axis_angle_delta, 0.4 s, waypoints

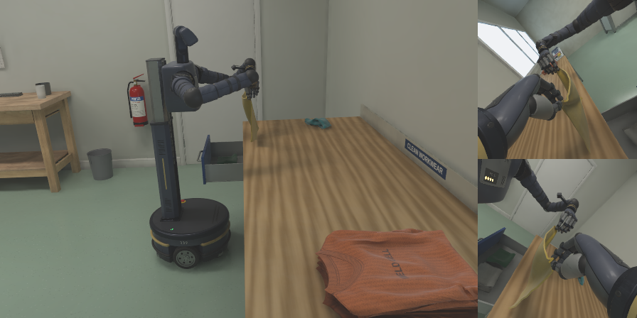R 432 -211 1080, -1 44 -90, -2 90 44, 0, tips 17 43 122, 22 59 126, 4 52 124, -13 50 122, -28 53 110. L 424 19 1080, 1 -44 -90, -3 90 -44, 0, tips 15 -46 121, 21 -58 125, 4 -54 124, -13 -52 122, -27 -55 109. Base. Camera 479 -2319 1490, -5 94 -34, 100 4 -4

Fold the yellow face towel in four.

right position: 1.6 -0.3 -2.0; thumb: 0.0 1.1 -0.4; index: -0.2 -1.1 -0.4; middle: 0.0 0.0 0.0; ring: 0.0 0.0 0.0; little: 0.0 0.1 0.0
left position: 1.6 0.4 -2.0; rotation: 0.99 -0.11 0.12 0.2; thumb: 0.2 -0.7 -0.3; index: -0.1 0.9 -0.3; middle: 0.0 0.0 0.0; ring: 0.0 0.0 0.0; little: 0.0 0.0 0.0
base: 0.0 0.0 0.0
